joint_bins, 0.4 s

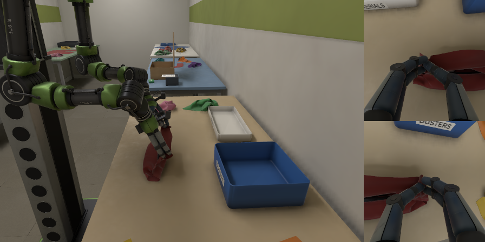R joints 9 -19 112 29 -78 63, 434 -248 96, 46 -24 -86, 5 -95 30, 0, tips 0 -7 145, 12 3 146, -12 3 146. L joints -41 -11 105 16 -54 107, 428 -38 109, 53 6 -84, -10 -99 -13, 0, tips 0 7 145, 12 -2 146, -12 -2 146. Torso joints 733. Base. Camera 455 -946 524, 5 91 -40, 100 -5 0

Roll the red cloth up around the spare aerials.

121 96 136 116 164 99 0 128 128 128 128 128 128 128 128 128 82 111 126 66 147 172 0 128 128 128 128 128 128 128 128 128 128 128 128 128
